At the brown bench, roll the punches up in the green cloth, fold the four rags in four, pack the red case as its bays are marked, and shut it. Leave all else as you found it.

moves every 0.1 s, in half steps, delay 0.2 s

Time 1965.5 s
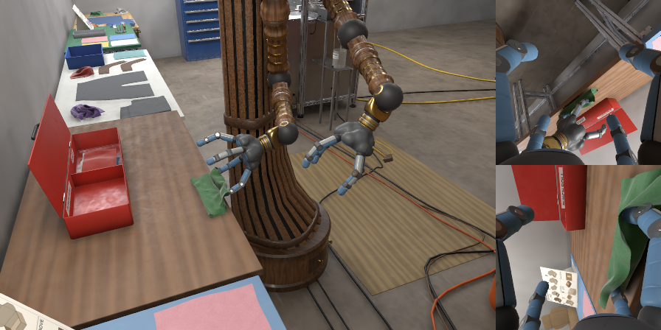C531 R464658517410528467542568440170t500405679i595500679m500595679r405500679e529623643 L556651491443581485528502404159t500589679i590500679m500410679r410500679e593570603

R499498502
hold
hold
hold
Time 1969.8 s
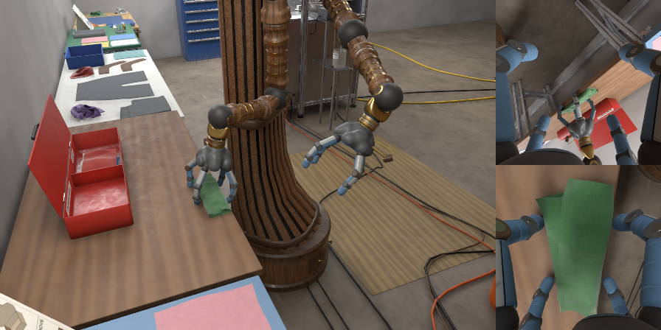C531 R459684521479598492589516458137t500422679i578500679m500578679r422500679e525632615 L556651491443581485528502404159t500589679i590500679m500410679r410500679e593570604

R502498505499500502500t500503500i498500500m500498500r502500500
R503498503t500503500i494500500m500494500r506500500
R503500503499500502500t500507499i489500499m500488499r512500499
R503500503t500512499i482500498m500482498r518500498
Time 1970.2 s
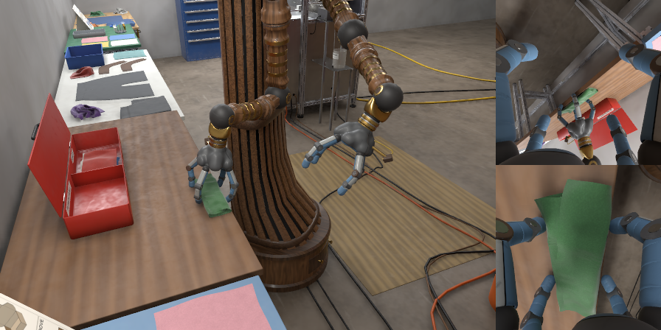C531 R460684521478597492589517458126t500427679i572500679m500573679r428500679e526632616 L556651491443581485528502404159t500589679i590500679m500410679r410500679e593570604

R503498503497500501500t500514498i480500497m500480497r519500497
R500498504t500510499i486499498m499486498r514500498
R499498504499500504500t500503500i494498500m498494500r504500500
R497498501t500498501i502498501m498502501r495500501
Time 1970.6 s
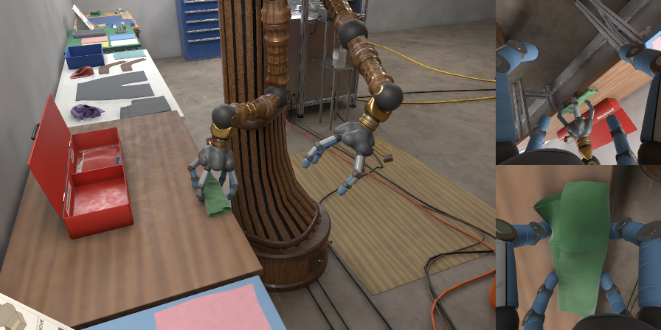C531 R461684521477597492589517458104t500437678i560502678m502561678r441500678e526632618 L557651491443581485528502404159t500589679i590500679m500410679r410500679e593570604

R499500502t500494501i508498501m498507501r488501502e508500496
R499500502499500502500t500497501i505498501m498505501r492501501
R501500503499502504500t500498501i505498501m498505501
R503498503i501499500r499500500
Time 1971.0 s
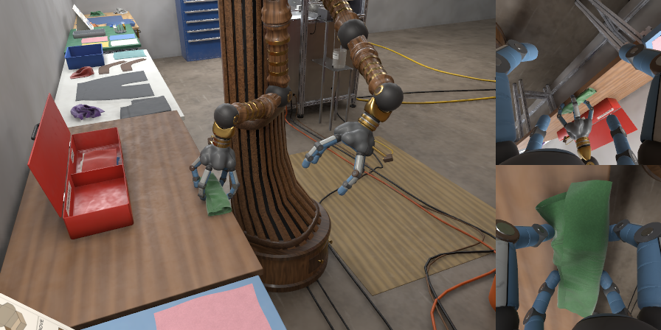C531 R461684522476597491589518458100t500439678i559502678m502559678r443499678e527631619 L557651491443581485528502404159t500589679i590500679m500410679r410500679e593570604

R502498505499500502500m499501500
Rm500499500
hold
hold
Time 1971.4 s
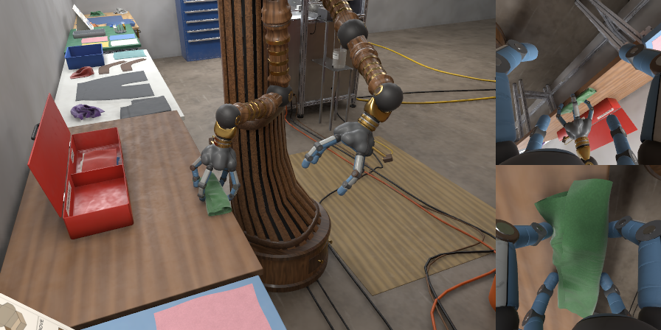C531 R461684522474596491588519457109t500436679i564500679m500565679r437500679e528631620 L556651491443581485528502404159t500589679i590500679m500410679r410500679e593570604

Rt500502499i498500500m500498499r502500500
R501498503499500502500t500506499i493500499m500493499r507500499
R503498503t500503500i496500500m500496500r503500500
R503498503499500502500t500505499i494500499m500494499r506500499
R503500503497500503500t500510498i488500498m500487498r512500498
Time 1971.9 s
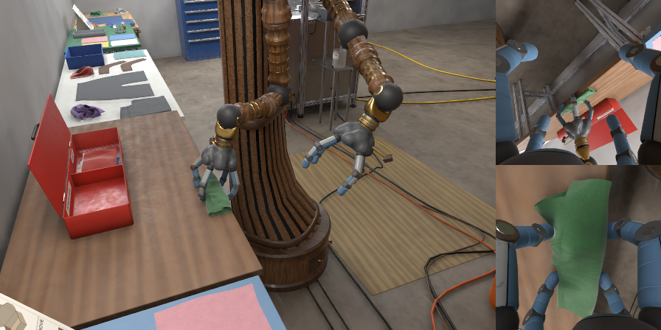C531 R462684522473596491588520457101t500439679i560500678m500560678r441500678e528631620 L556651491443581485528502404159t500589679i590500679m500410679r410500679e593570604

R503500503t500514497i482500496m500481496r518500496
R502498505499500502500t500513497i484500496m500483496r517500496
R500498504499500504500t500510499i487500498m499486497r513500498
Rt500502501i497499501m498496500r502500501
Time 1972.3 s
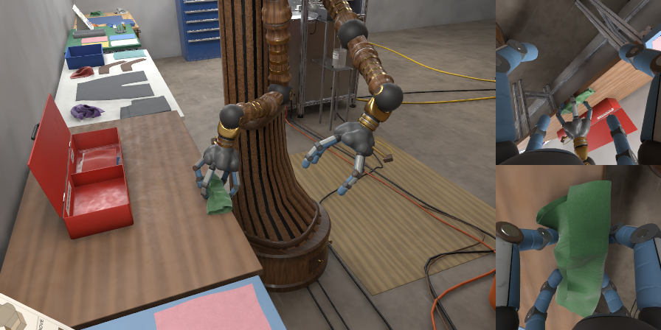C531 R463684522472595489588521457080t500450677i549501676m501550677r452500676e529630622 L557651491443581485528502404159t500589679i590500679m500410679r410500679e593570604

R497498501499500504500t500496502i502498502m498502502r495500503
R499498502499500504500t500495502i504498502r493501503
R501498503499500504500t500495501i504498501m498504501r493501502
Rt500497501i504499501m499504501r494501501
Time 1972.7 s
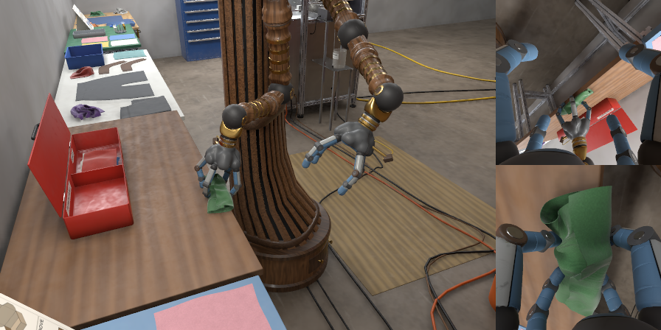C531 R464684522469595489587523457076t500452678i548502678m501548678r455499677e529630624 L557651491443581485528502404159t500589679i590500679m500410679r410500679e593570604

hold
hold
Ri501499500r499500500
hold
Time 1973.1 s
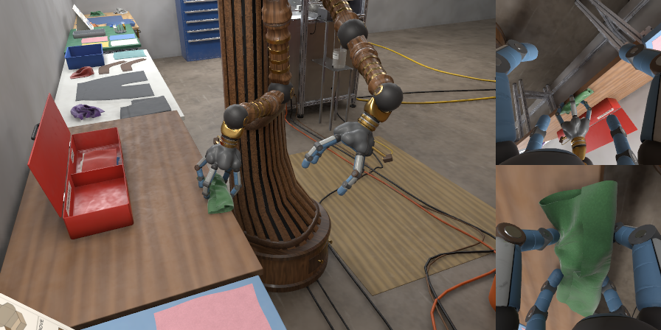C531 R464684522468594489587524457084t500448679i552500679m500552679r448500679e530630625 L556651491443581485528502404159t500589679i590500679m500410679r410500679e593570604

hold
hold
R500498504499500502500i499500500m500499500
R502500505499500504500t500504499i493500499m500494499r506500499
R503500503498500506500t500509498i487500497m500487497r512500497
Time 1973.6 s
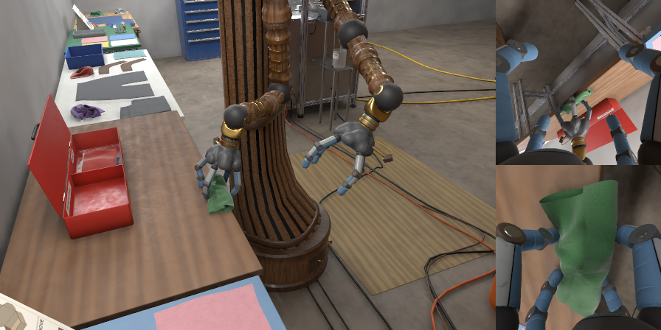C531 R464684522468594488587524457084t500448679i553500679m500552679r448500679e530630625 L556651491443581485528502404159t500589679i590500679m500410679r410500679e593570604

R503500503498500506500t500513496i481500494m500481494r518500494
R503498503496500505500t500512497i483500495m499483495r516500496
R500498504496500505500i487499496
R499498502t500503500i494498499m498493499r503501501
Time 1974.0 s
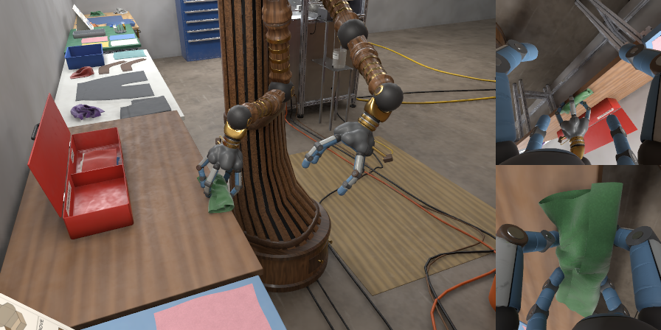C531 R464685523465593487586527457069t500455677i544501677m502544677r458500676e530629627 L557651491443581485528502404159t500589679i590500679m500410679r410500679e593570604

Rt500499502i499498501m498498501r498501502
hold
Rm497499501r498501501
Ri499498500m497499500r498501501
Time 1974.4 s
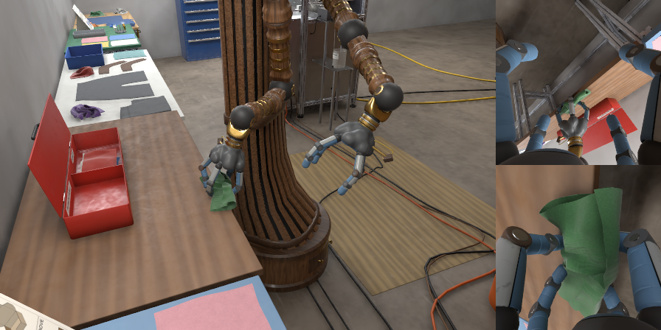C531 R465684523463592486586528456058t500461677i539502676m503539676r463499676e531628629 L557651491443581485528502404159t500589679i590500679m500410679r410500679e593570604

Ri500498500m497500500r498501501
Rt500499501i500498501m497500501r498501501
hold
Ri500498501m497500501r498500501
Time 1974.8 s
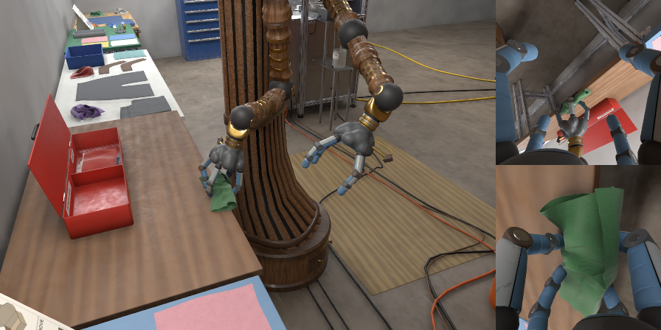C531 R465685523463592486586528456060t500460678i540502677m503540678r461500677e531628629 L556651491443581485528502404159t500589679i590500679m500410679r410500679e593570604

hold
hold
R497498503
hold
